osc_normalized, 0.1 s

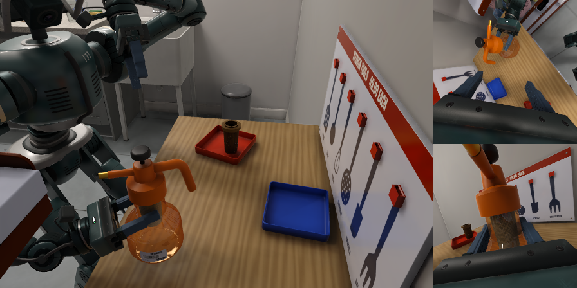R 522 -183 143, 60 77 22, 79 -62 1, 61. L 404 -37 344, 46 -34 -82, -68 47 -57, 91. Base. Camera 880 -526 604, -42 72 -55, 87 49 -1

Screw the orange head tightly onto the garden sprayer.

[0.000, 0.000, 0.000, 0.000, 0.000, 0.000, 0.36, -0.002, 0.003, -0.004, 0.000, 0.000, 0.000, -0.66, 0.000, 0.000, 0.000]
